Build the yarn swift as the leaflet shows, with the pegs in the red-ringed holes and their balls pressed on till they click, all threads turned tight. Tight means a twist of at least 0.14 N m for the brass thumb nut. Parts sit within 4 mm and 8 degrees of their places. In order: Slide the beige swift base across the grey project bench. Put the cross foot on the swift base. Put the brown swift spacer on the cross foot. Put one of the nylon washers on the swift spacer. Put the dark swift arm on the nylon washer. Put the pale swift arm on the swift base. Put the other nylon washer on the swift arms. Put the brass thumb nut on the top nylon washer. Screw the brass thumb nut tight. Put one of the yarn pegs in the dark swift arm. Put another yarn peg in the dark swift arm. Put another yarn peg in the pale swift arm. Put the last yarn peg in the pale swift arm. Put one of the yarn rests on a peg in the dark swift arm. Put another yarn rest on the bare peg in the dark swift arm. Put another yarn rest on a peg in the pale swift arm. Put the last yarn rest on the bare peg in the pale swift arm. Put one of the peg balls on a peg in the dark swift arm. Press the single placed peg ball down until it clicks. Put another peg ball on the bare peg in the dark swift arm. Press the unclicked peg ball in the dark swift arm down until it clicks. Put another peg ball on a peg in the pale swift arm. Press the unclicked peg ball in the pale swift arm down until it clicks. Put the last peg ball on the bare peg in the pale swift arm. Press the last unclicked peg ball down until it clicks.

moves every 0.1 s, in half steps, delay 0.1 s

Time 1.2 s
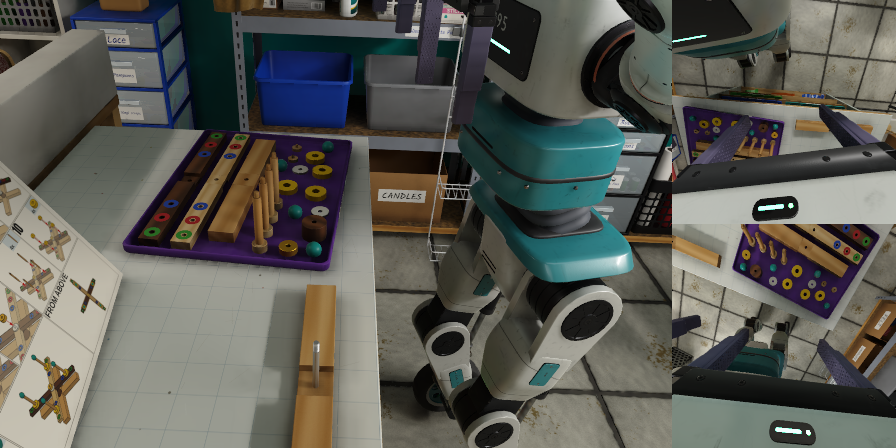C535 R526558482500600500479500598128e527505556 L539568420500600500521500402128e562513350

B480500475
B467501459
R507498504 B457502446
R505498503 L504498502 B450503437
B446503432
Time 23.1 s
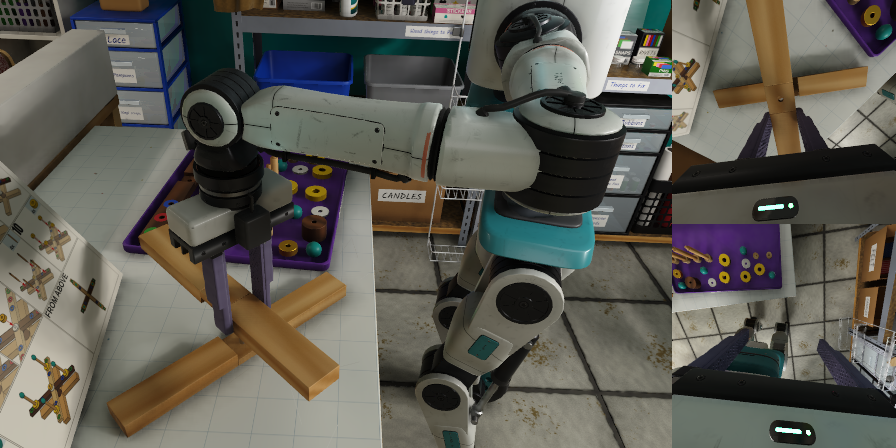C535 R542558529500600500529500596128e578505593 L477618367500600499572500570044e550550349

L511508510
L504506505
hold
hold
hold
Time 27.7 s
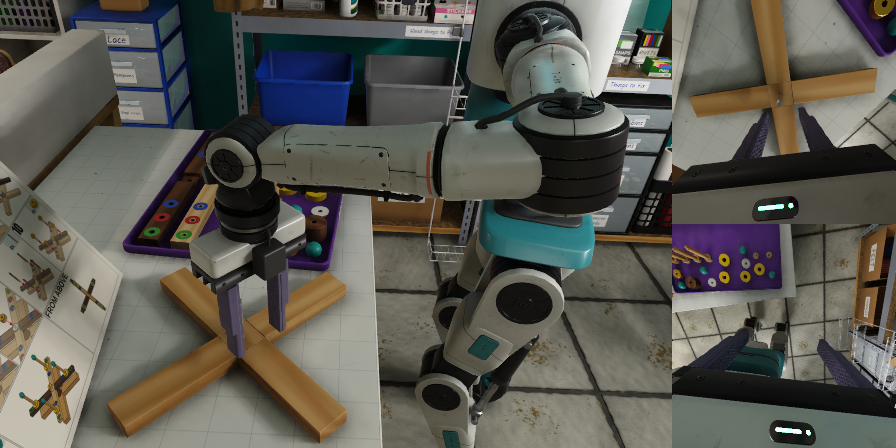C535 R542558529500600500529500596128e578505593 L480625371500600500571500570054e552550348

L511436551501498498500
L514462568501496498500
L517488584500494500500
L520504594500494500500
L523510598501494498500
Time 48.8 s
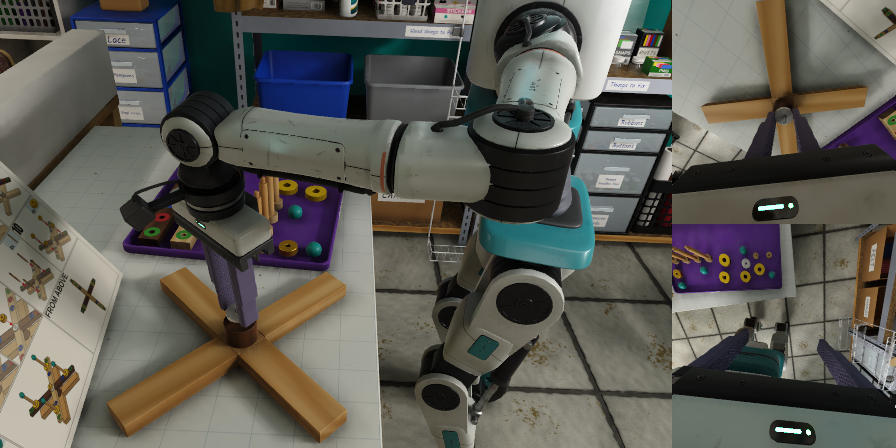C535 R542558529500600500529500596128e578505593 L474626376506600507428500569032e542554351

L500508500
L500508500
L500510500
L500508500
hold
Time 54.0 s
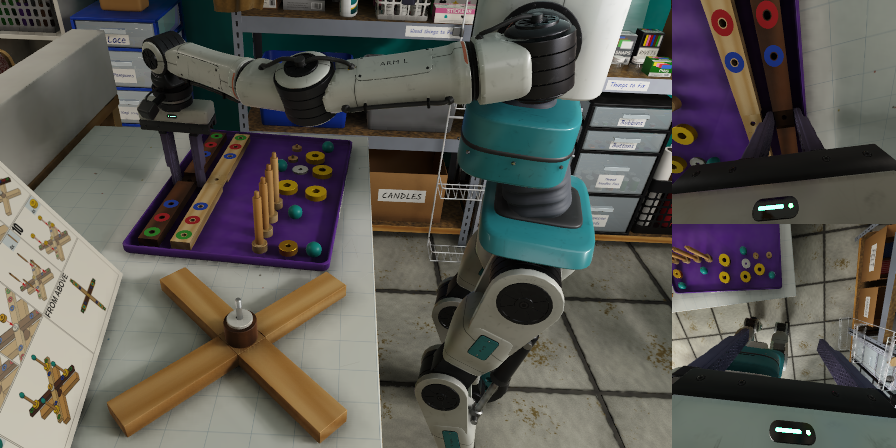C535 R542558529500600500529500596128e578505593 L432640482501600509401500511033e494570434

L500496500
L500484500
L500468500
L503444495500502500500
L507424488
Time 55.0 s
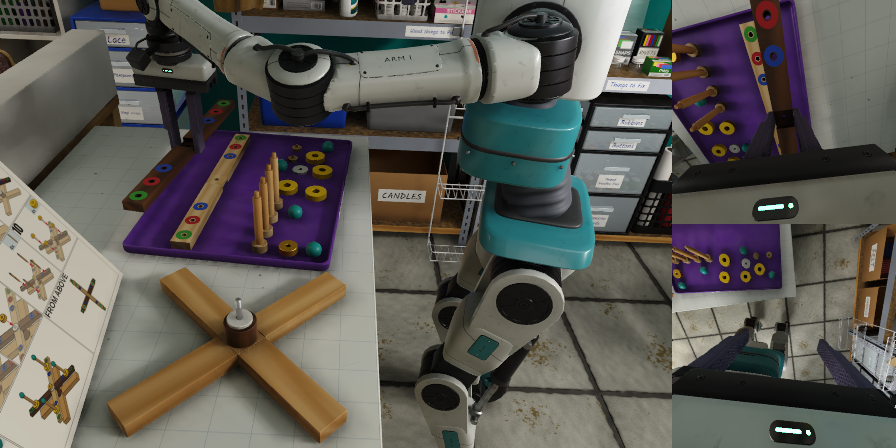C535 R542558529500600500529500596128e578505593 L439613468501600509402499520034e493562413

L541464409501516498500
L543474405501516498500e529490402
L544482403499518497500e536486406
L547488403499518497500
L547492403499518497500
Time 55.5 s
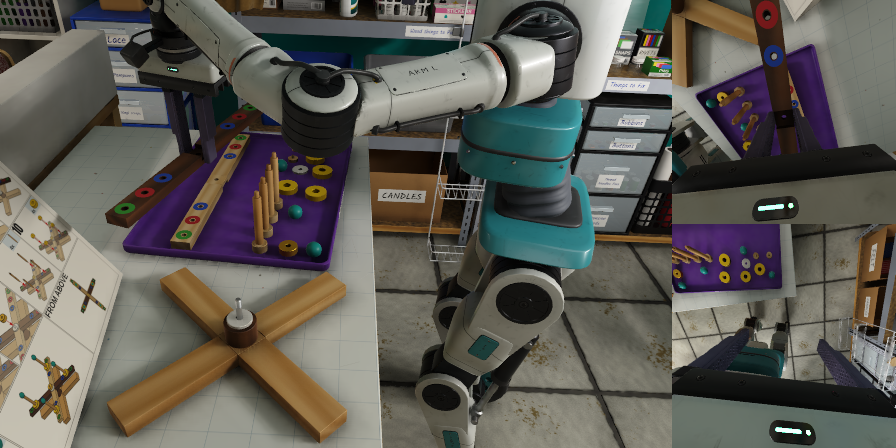C535 R542558529500600500529500596128e578504593 L450606442502600508407499536034e501560387

L544496403498518499500
L542496403500518500500
L544498403501518498500
L544500403499516497500
L544502403498516499500
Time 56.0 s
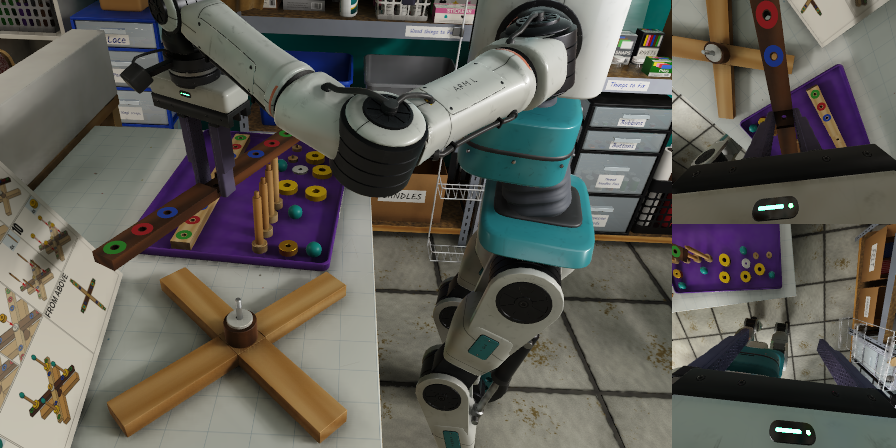C535 R542558529500600500529500596128e578505593 L462605415504600508414500551034e517559367

L541502404500518500500
L541504404500518500500
L544508403498516499500
L543512405498516499500
L542518407501518498500
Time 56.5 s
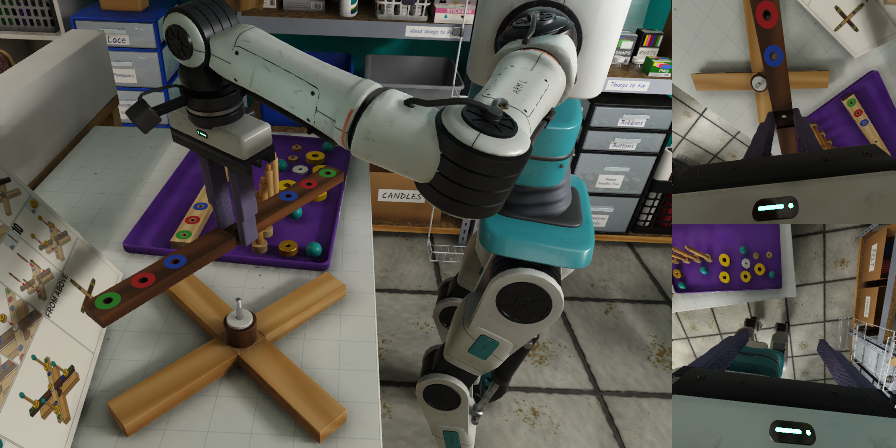C535 R542558529500600500529500596128e578505593 L474607389505600507424500565034e537554353

L537526418501514498500
L530532434498510499500
L518536462497508501500
L507532486
L502520496
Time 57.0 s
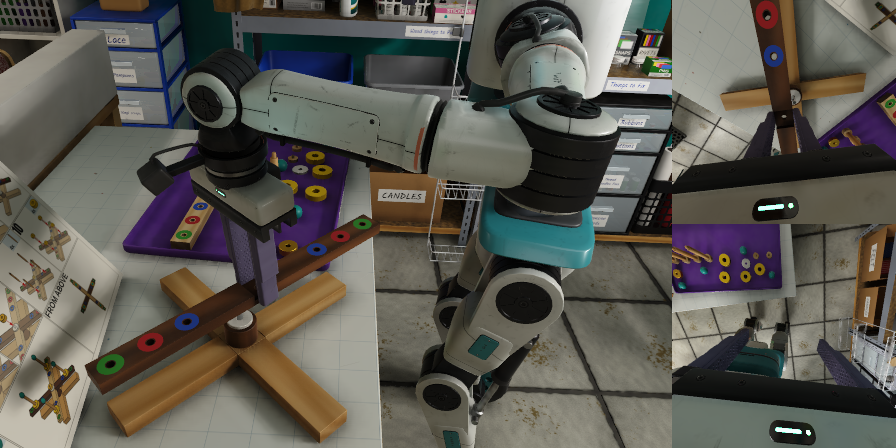C535 R542558529500600500529500596128e578505593 L481616374506600506430500572034e548550349

hold
hold
hold
L489498503
L479498505
L474500507
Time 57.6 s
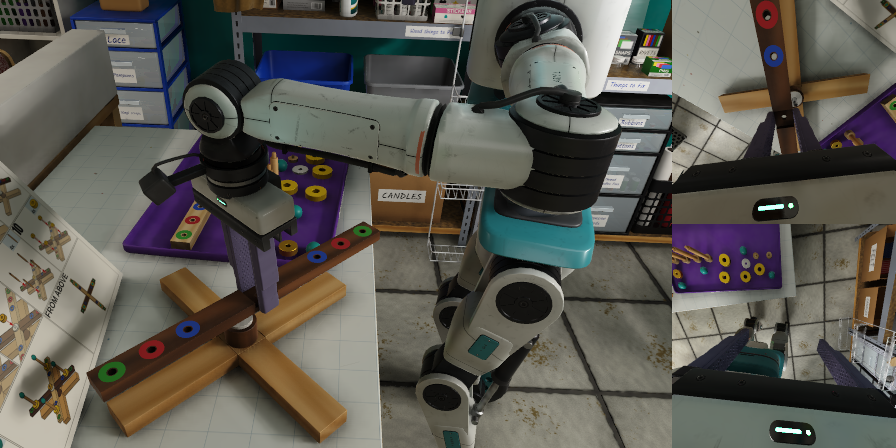C535 R542558529500600500529500596128e578504593 L479617375506600506430500571034e546551350

L471502507
L478504507
L486506504
L493504501
hold
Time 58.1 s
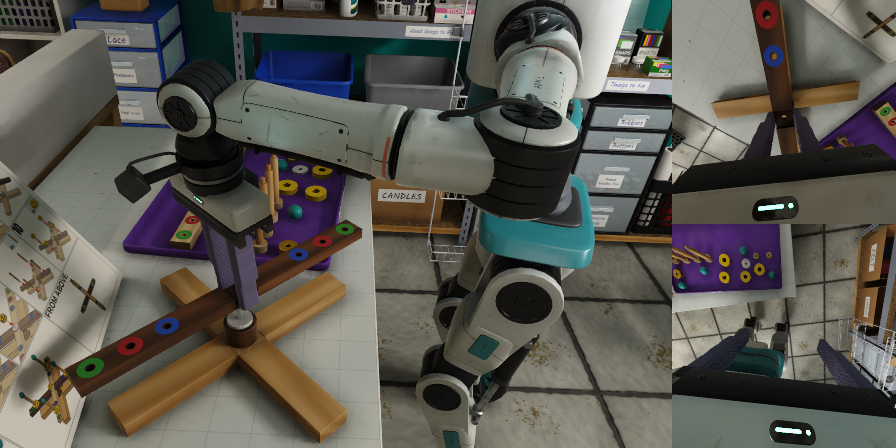C535 R542558529500600500529500596128e578504593 L474618376506600506430500572034e541553351

hold
hold
L502502501
L500506500
L501508498
L500510500
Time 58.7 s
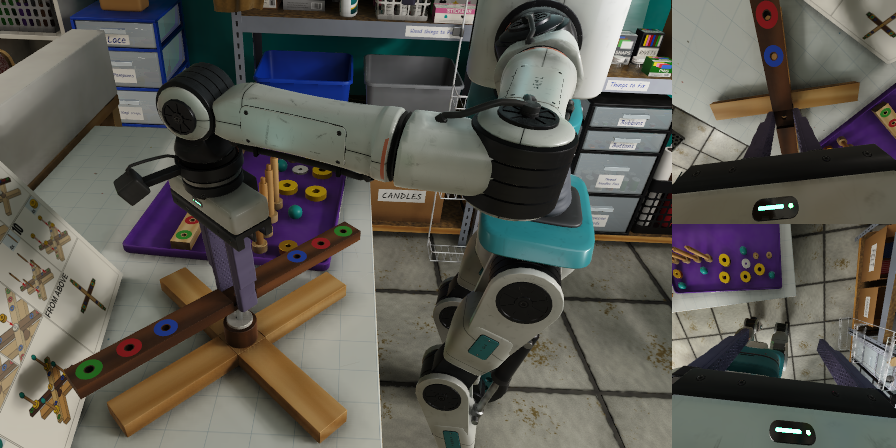C535 R542558529500600500529500596128e578505593 L473619376506600506430500572034e542554351

L500510500
L500508500
L500508500
L500508500
L500510500
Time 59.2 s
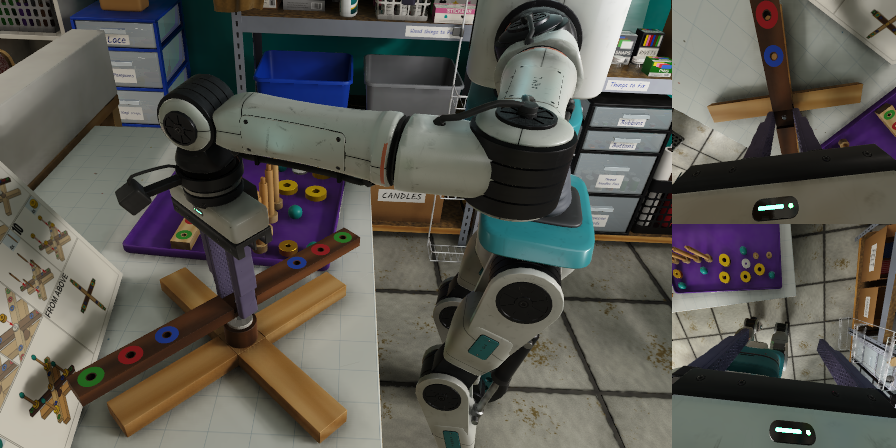C535 R542558529500600500529500596128e578505593 L473621376506600506430500572034e542554351

L500510500
L500500500
hold
hold
hold
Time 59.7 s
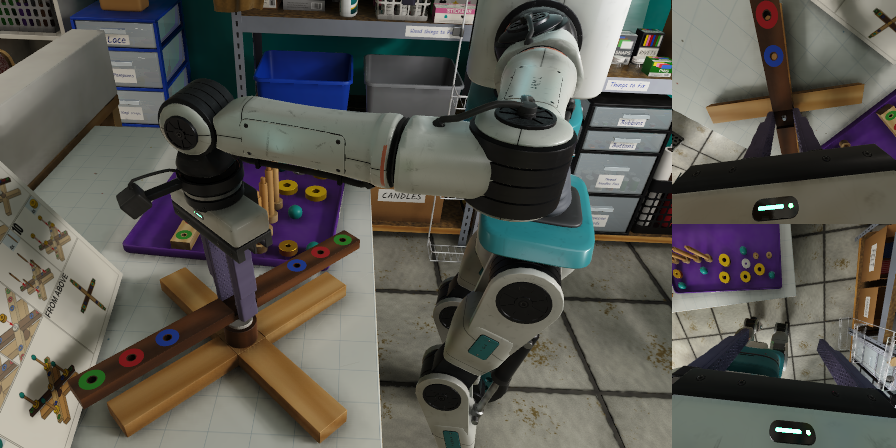C535 R542558529500600500529500596128e578505593 L473622376506600506430500572034e542554351

hold
L500498500
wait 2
L498500499
hold
L501500498
hold
L503500499
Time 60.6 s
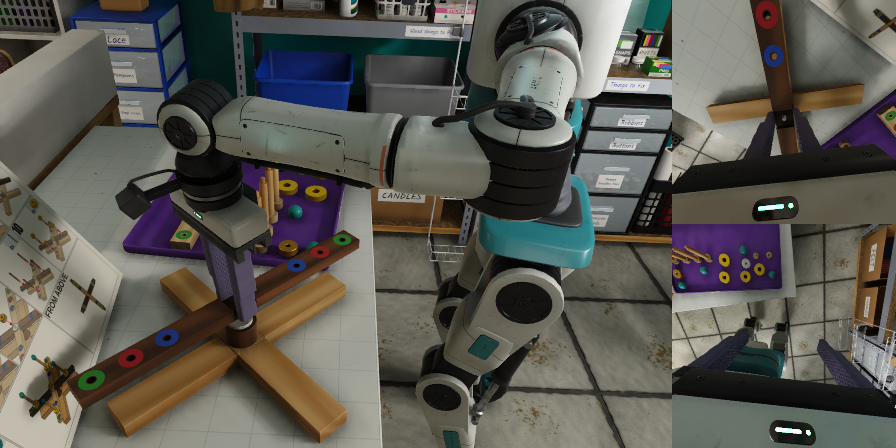C535 R542558529500600500529500596128e578505593 L473622376506600506430500572034e542554351

hold
L502500501
L501500503
hold
L499500502
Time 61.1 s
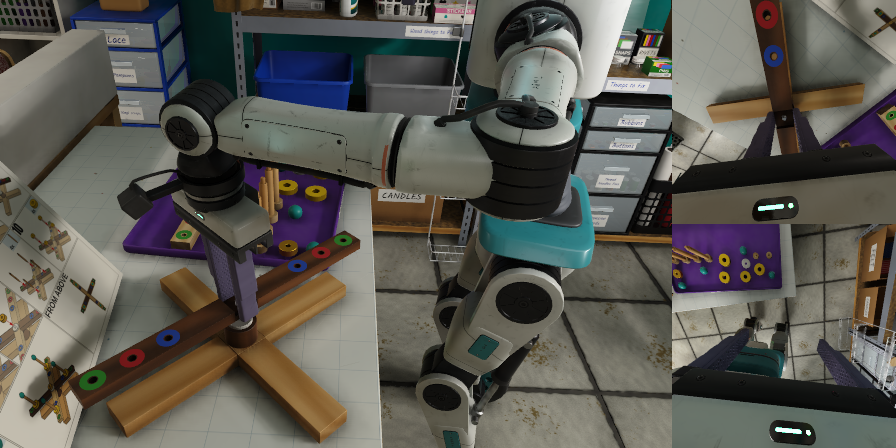C535 R542558529500600500529500596128e578505593 L474622376506600506430500571034e542554351

L497500501
hold
L498498499
L501500498
hold
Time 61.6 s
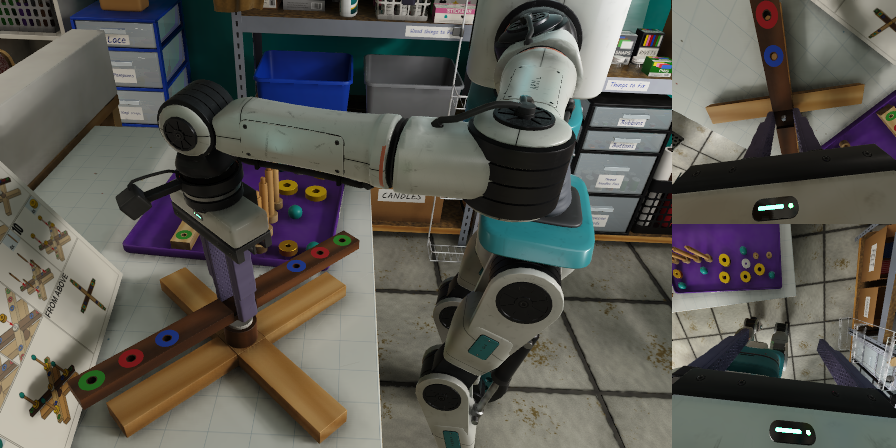C535 R542558529500600500529500596128e578505593 L473622376506600506430500572034e541554351

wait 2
L500502500
L500504500
L500508500
L500508500
L500508500
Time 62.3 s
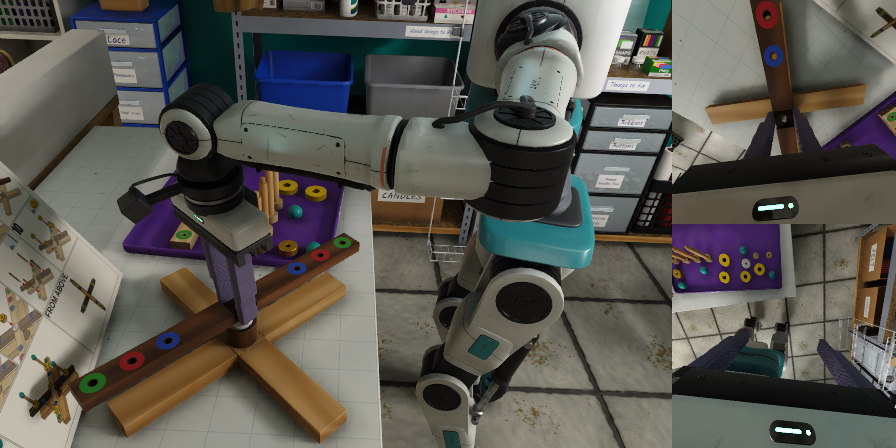C535 R542558529500600500529500596128e578505593 L473624376506600506430500572034e542554351

L500508500
L500508500
L500508500
L500506500
hold
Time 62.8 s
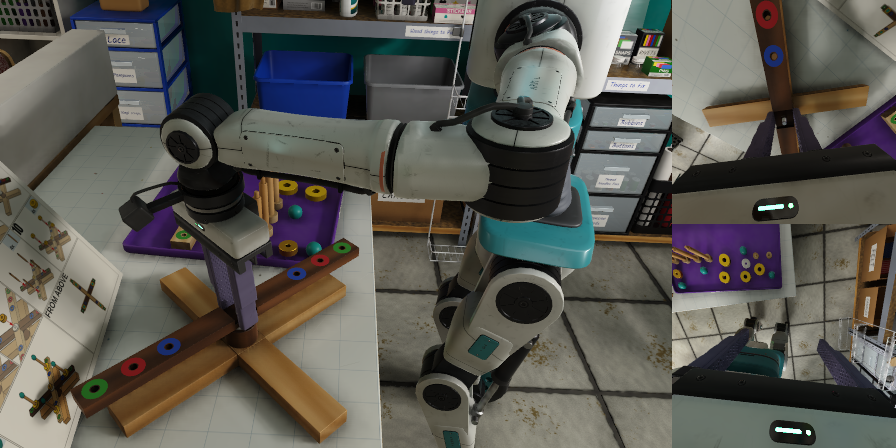C535 R542558529500600500529500596128e578505593 L473626376506600506430500572034e541554351

hold
L500500500500500500510
hold
hold
hold
L500498500
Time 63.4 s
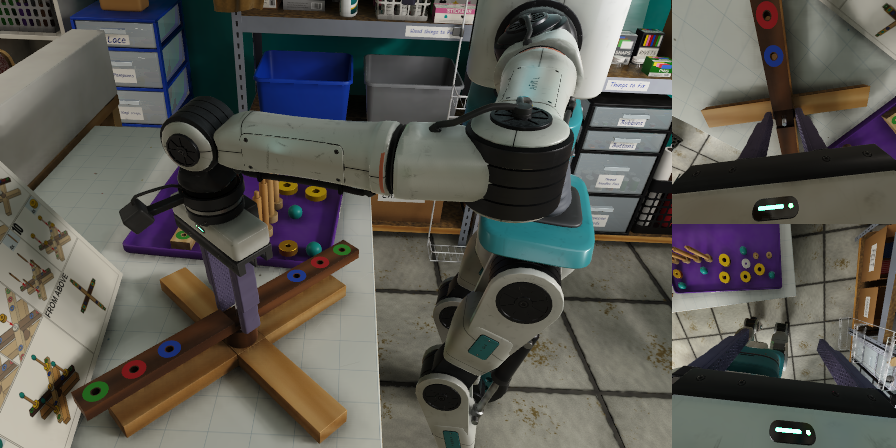C535 R542558529500600500529500596128e578505593 L473626376506600506430500572044e541554351

L502482501
L502464501
L493450510500508500500
L484446521500518500500
L480458534500528500500
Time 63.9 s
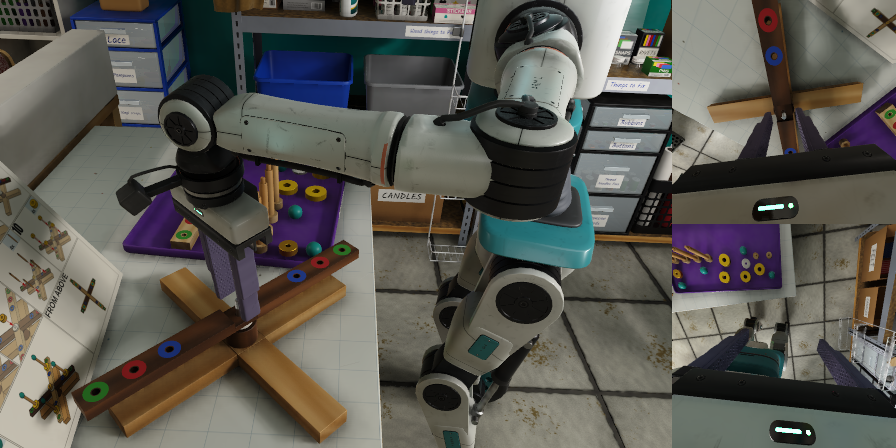C535 R542558529500600500529500596128e578505593 L472618377506600506433500574044e539554352

L475472543500534500500
L473482547499536502500
L473490547499536502500
L473496547499538502500
L475498548500538500500
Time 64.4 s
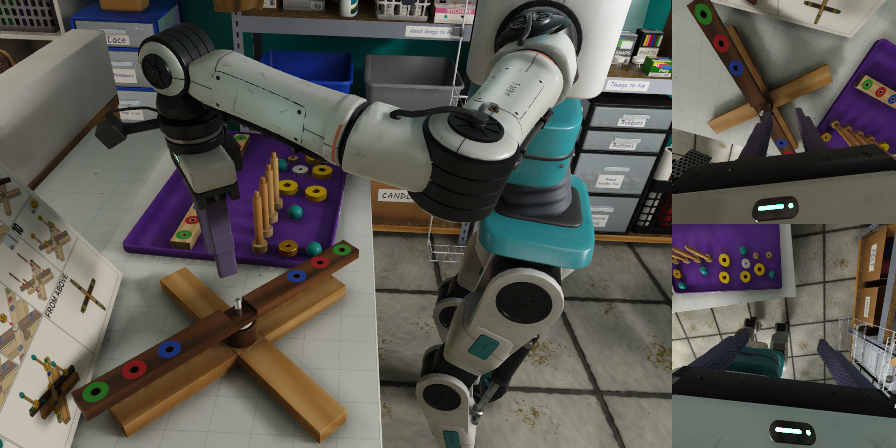C535 R542558529500600500529500596128e578504593 L466612389507600503461500592044e528559358

L475500548499536502500
L477500549499536502500
L478502550499538502500
L478504550500538500500
L479506548502536501500
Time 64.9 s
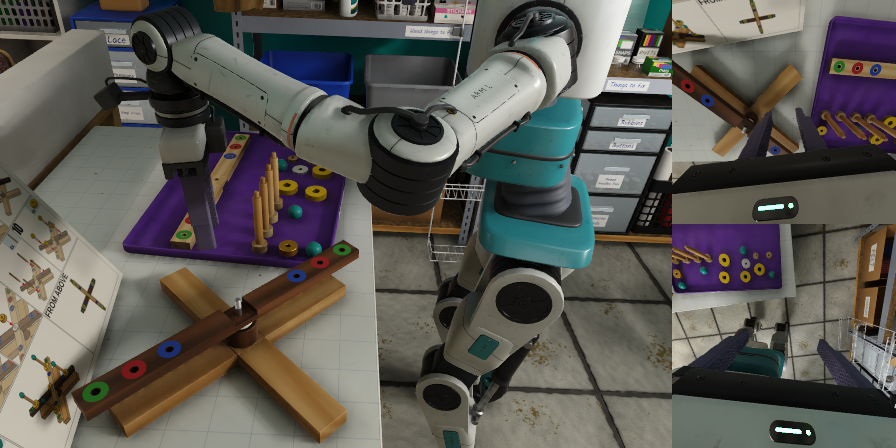C535 R542558529500600500529500596128e578504593 L459612403506600500496500600044e517562367

L479506548501536503500
L481506549501536503500
L482506551501538503500
L482508551501538503500
L483508550502536501500
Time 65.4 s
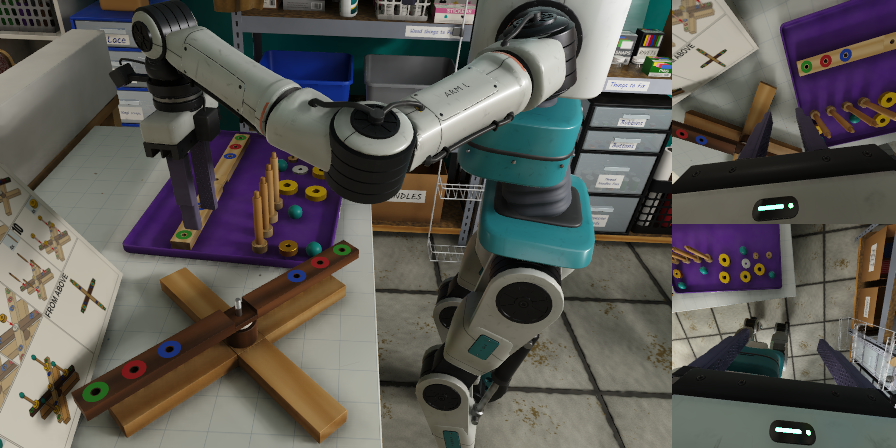C535 R542558529500600500529500596128e578504593 L454614416505600498531500595044e509564375

L485508551502536501500e473498533
L485508551499538502500
L486510552499538502500
L488510553502536501500
L488510553502536501500
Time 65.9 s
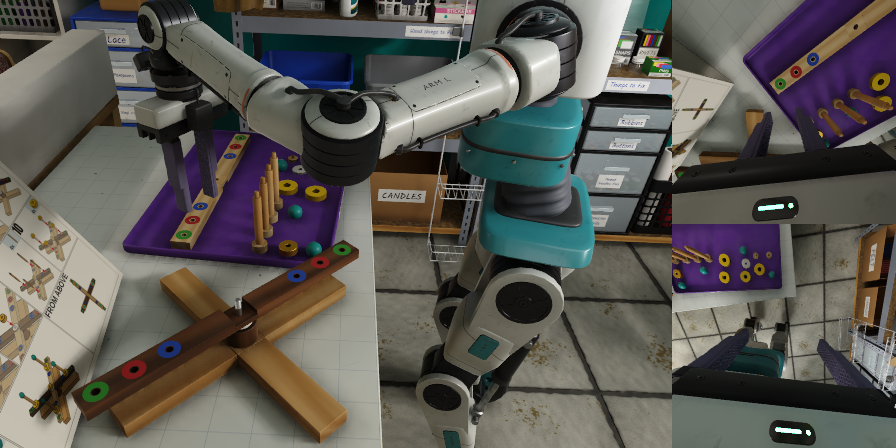C535 R542558529500600500529500596128e578504593 L450616430503600497562500579044e503565385

L488510553502536501500
L490510553502536501500
L490510553501538503500
L491510552501538503500
L493510553502536501500
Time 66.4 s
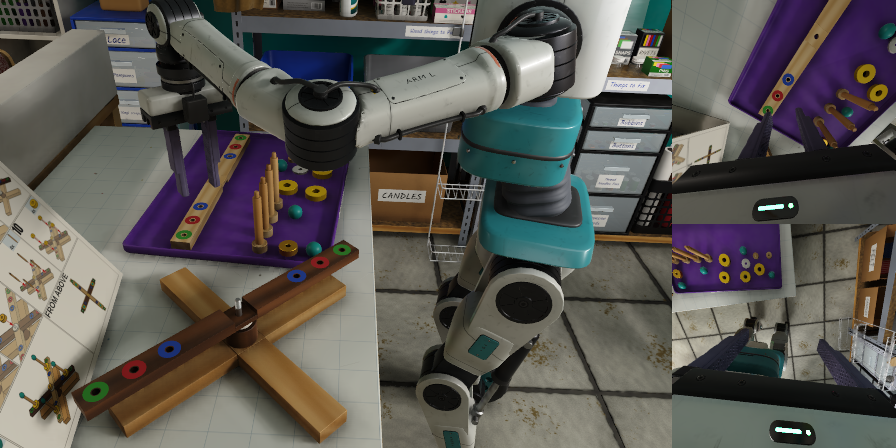C535 R542558529500600500529500596128e578504593 L447619445501600497585500552044e498565395

L493512555502536501500
L493512555502538501500
L494514554502538501500
L496516554502536501500
L498518555503536499500
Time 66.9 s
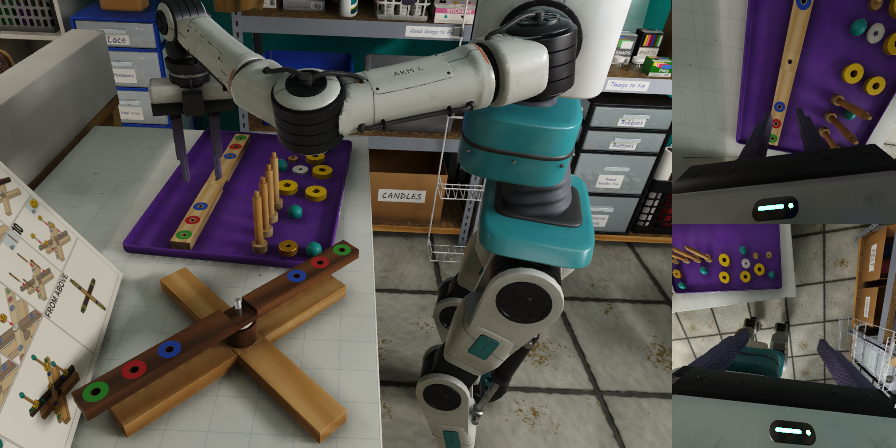C535 R542558529500600500529500596128e578504593 L445622460500600498598500519044e494566406

L498518555503536499500
L500522547502532501500
L500526538502526501500
L500530522502516501500
L500532509
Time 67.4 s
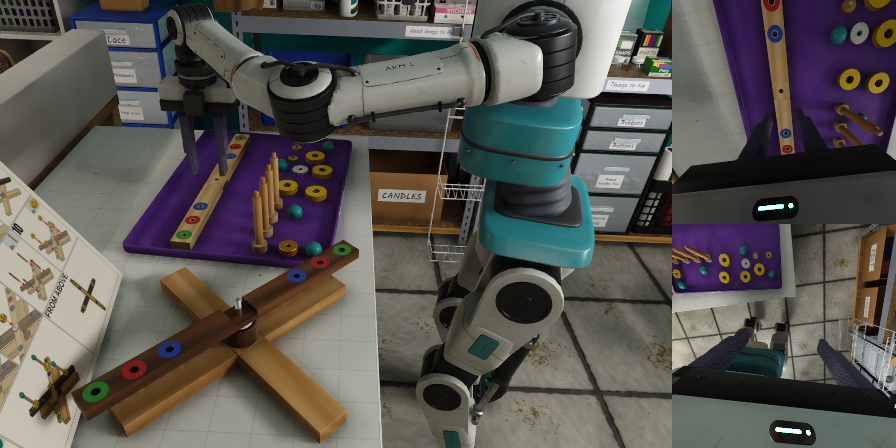C535 R542558529500600500529500596128e578504593 L445628472500600500599500490044e493568415

L499522502
hold
L500500500500500500500
hold
L500500500
L500512500
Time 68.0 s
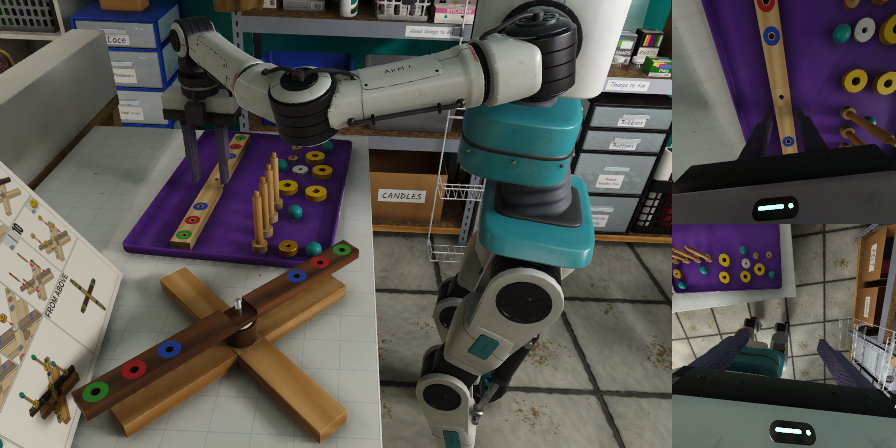C535 R542558529500600500529500596128e578504593 L445632473500600500599500489044e493569416

L500528500
L500534500
L500530500
L500520500
L500508500
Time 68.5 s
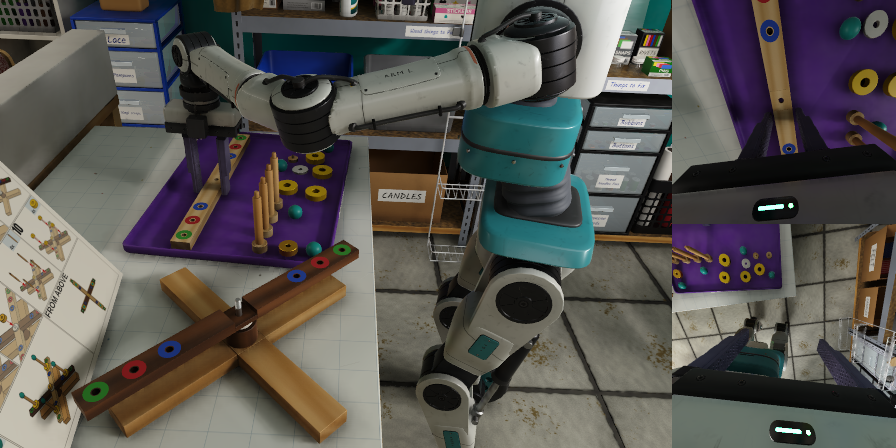C535 R542558529500600500529500596128e578504593 L445639473500600500599500489044e494572416

hold
L500500500500500500460
L500500500500500500460
L500500500500500500460
hold
L500500500500500500490
L500500500500500500490
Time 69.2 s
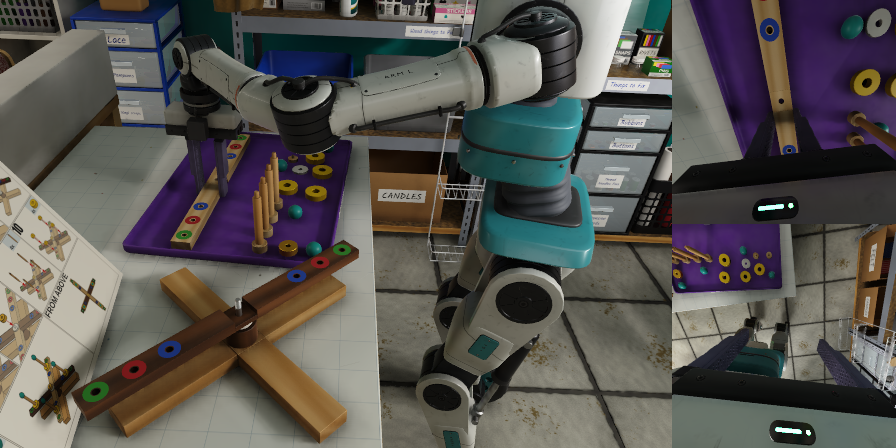C535 R542558529500600500529500596128e578504593 L445640473500600500599500489033e494573416

L500498500500500500490
L500486500
L499470497
L503448486500496500500
L508432472500492500500
L515426451500488500500
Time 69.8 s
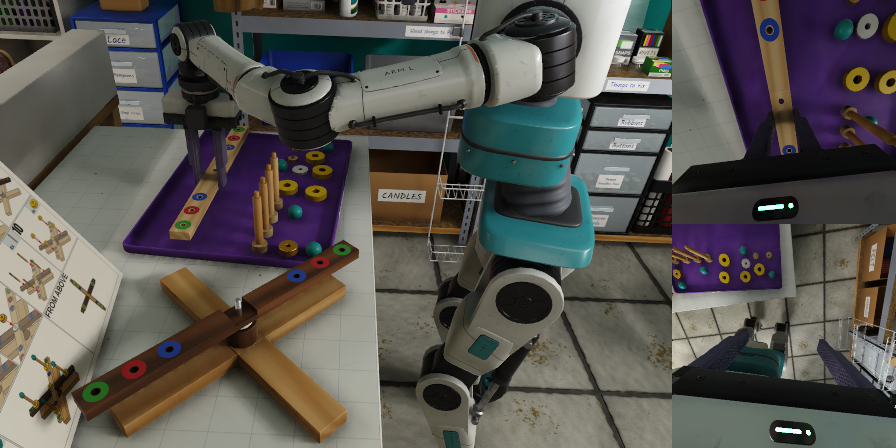C535 R542558529500600500529500596128e578504593 L446629470500600500600500492033e494568412

L521434430501484498500
L524448416501480498500
L526460408501478498500
L528468404499478497500
L529474402498476499500
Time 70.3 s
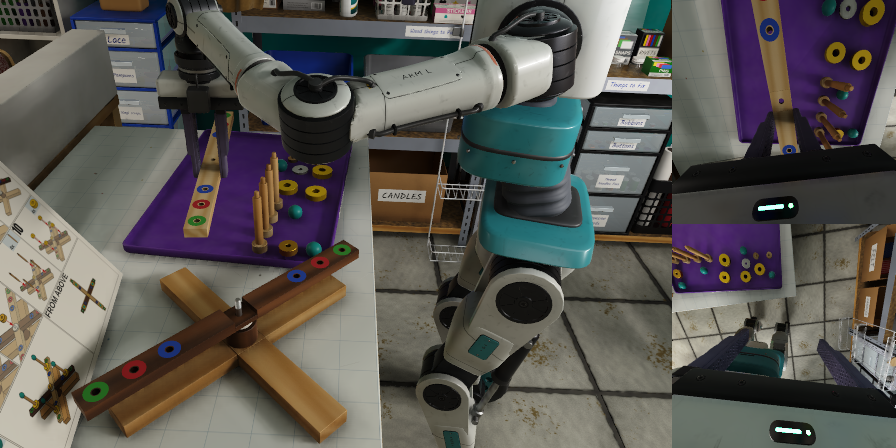C535 R542558529500600500529500596128e578505593 L452616447500600500599500510033e500564391

L529482402498476499500
L529486402501476498500
L527488401501476498500
L527490401500476500500
L528492400498478499500
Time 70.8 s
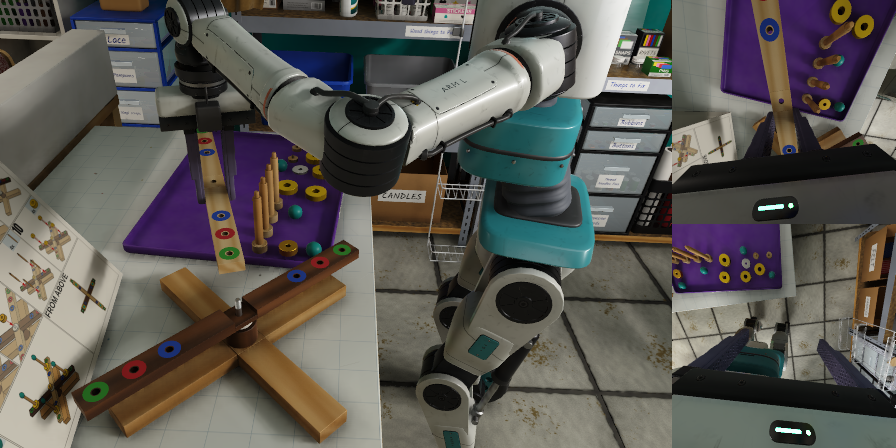C535 R542558529500600500529500596128e578505593 L460612420500600500594500533033e514561370

L528492400498478499500
L530494400498476499500
L529494402500476500500
L527496401501476498500
L528498400501476498500
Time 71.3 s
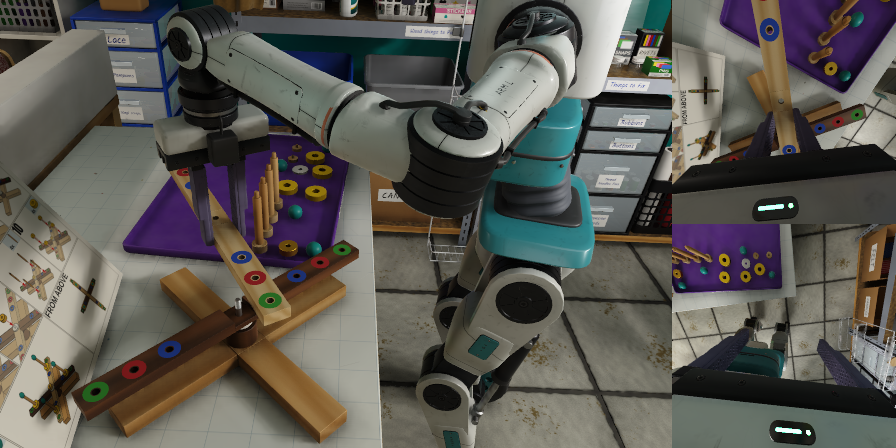C535 R542558529500600500529500596128e578505593 L467610395500600500586500551033e528558358

L528502400498476499500
L527504401497476501500
L524510416500480500500
L519516433500484500500
L512522461
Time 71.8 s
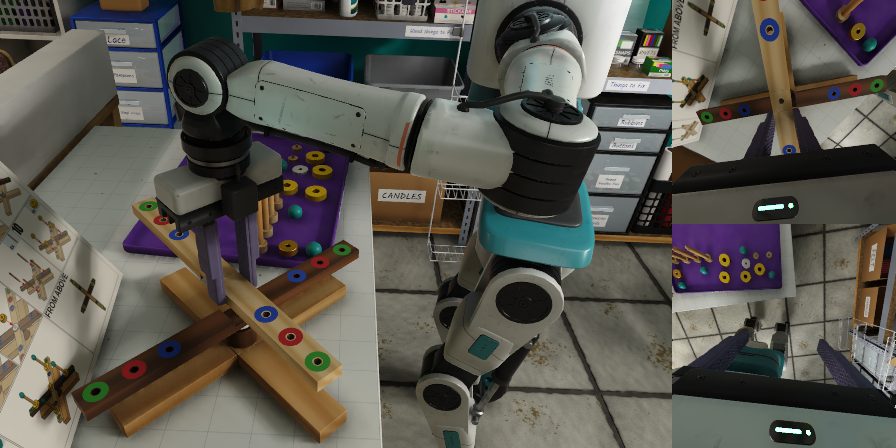C535 R542558529500600500529500596128e578504593 L474613368500600500572500569033e547551350

L504524484
L500516496500498500500
L500506500
hold
hold
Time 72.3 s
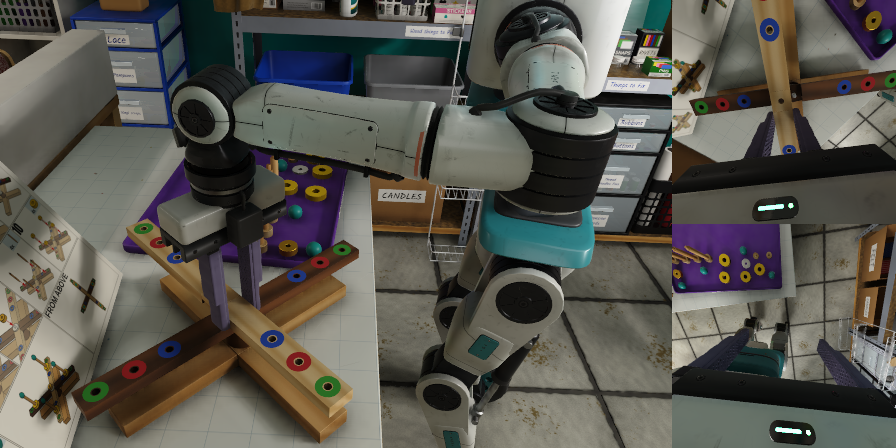C535 R542558529500600500529500596128e578504593 L475616366500600500571500570033e548550349

L510502512
L519508519500502500500
L521512520
L517512516
hold
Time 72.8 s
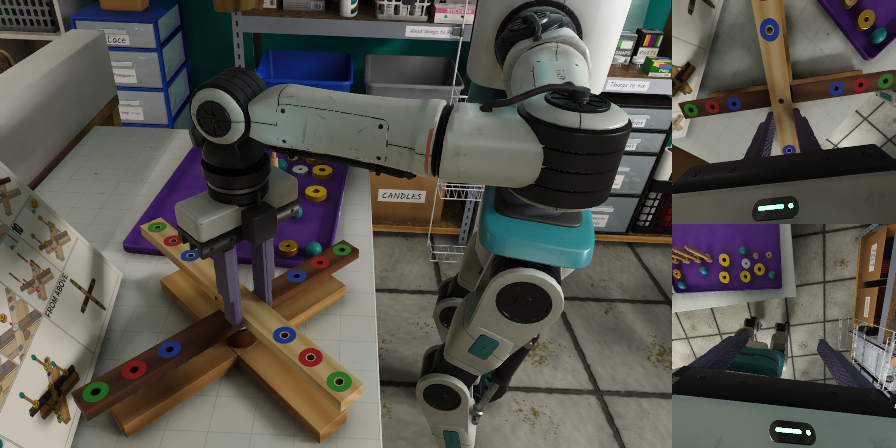C535 R542558529500600500529500596128e578504593 L479619370500600500572500570033e551549349

L502502501
hold
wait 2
L500504500
L500508500
L500510500
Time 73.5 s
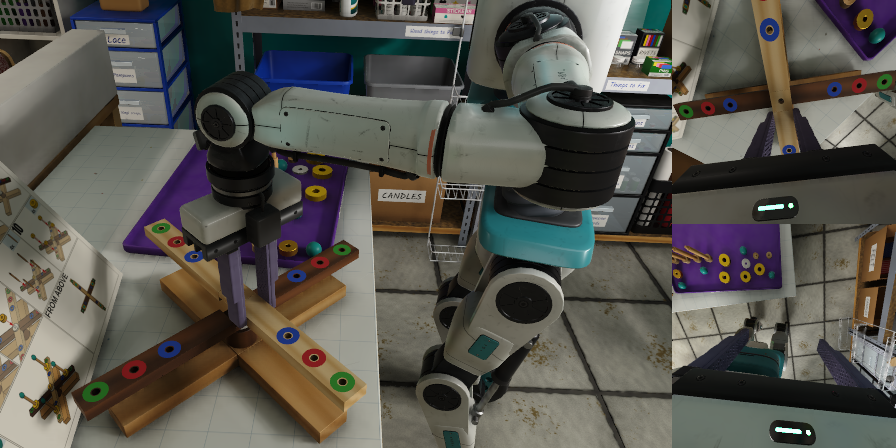C535 R542558529500600500529500596128e578504593 L479620370500600500572500570033e551549349

L500510500
L500510500
L500510500
L500510500
L500510500
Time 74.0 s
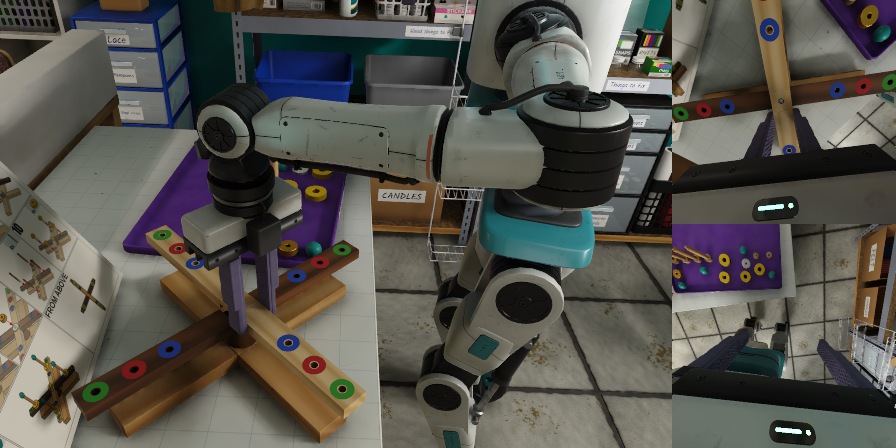C535 R542558529500600500529500596128e578504593 L479623370500600500572500570033e551549349

L500514500
L500514500
L500500500500500500500
hold
hold
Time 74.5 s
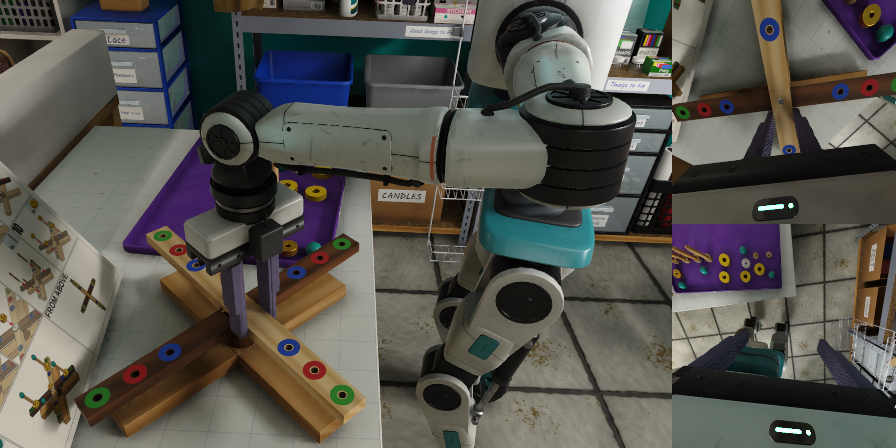C535 R542558529500600500529500596128e578504593 L479624370500600500572500570033e551549349

hold
hold
hold
hold
hold
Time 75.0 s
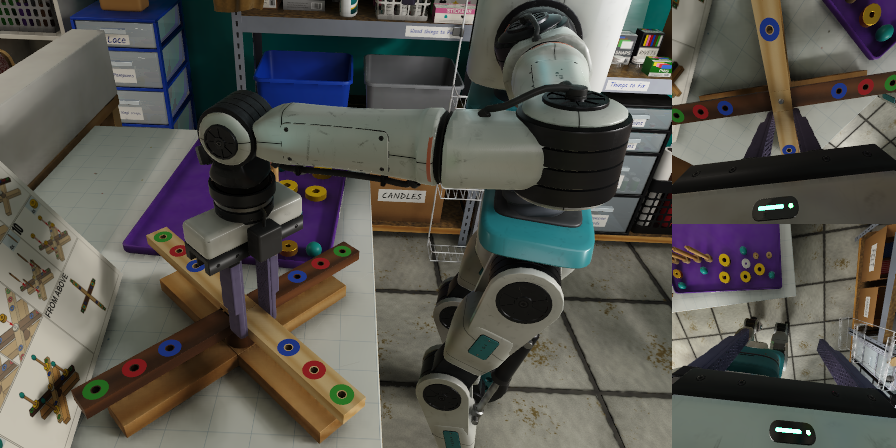C535 R542558529500600500529500596128e578504593 L479624370500600500572500570033e551549349

hold
L500498500498500499500
L500496500
L500498500
L497500501
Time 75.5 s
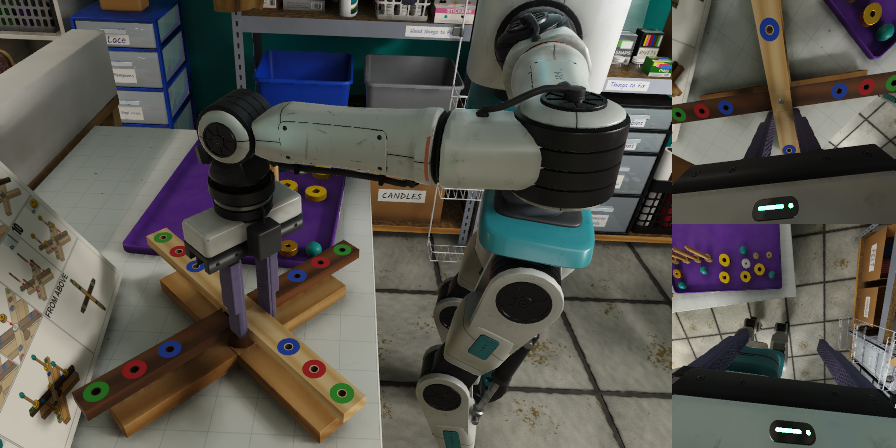C535 R542558529500600500529500596128e578504593 L479624370501600499572500570033e550549349

L498502499
L501502498
L503500499
hold
L502500501
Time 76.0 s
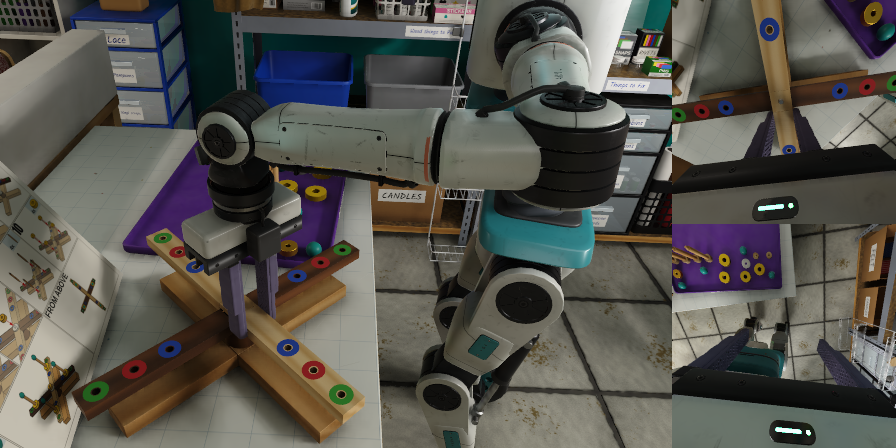C535 R542558529500600500529500596128e578504593 L479624370500600499572500570033e550549349

L504500502
L501500503
hold
hold
L497498501
